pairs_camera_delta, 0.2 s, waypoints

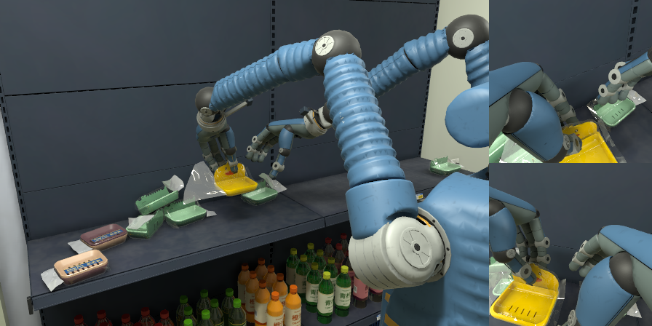R 65 0 1429, -50 85 15, -48 -42 77, 126, tips 27 -1 198, 37 151 200, 7 151 200, -22 152 194. L -48 7 1421, 32 86 40, 40 26 -88, 11, tips 27 -54 198, 37 -92 199, 7 -90 199, -22 -87 193. Camera 638, -1 -96 -29

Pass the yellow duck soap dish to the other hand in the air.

R: position x=-2 y=+1 z=+0 rotation rx=+0.2 ry=+0.0 rz=-0.1 grip=-1 thumb thumb_x=+0 thumb_y=+1 thumb_z=+0 middle middle_x=+0 middle_y=-1 middle_z=+0 ring ring_x=+0 ring_y=+0 ring_z=+0 | L: position x=+0 y=+0 z=+0 rotation rx=+0.0 ry=+0.0 rz=-0.1 grip=-11 thumb thumb_x=+0 thumb_y=-31 thumb_z=-11 index index_x=+0 index_y=+17 index_z=-7 middle middle_x=+1 middle_y=+7 middle_z=-3 ring ring_x=+0 ring_y=+3 ring_z=-1
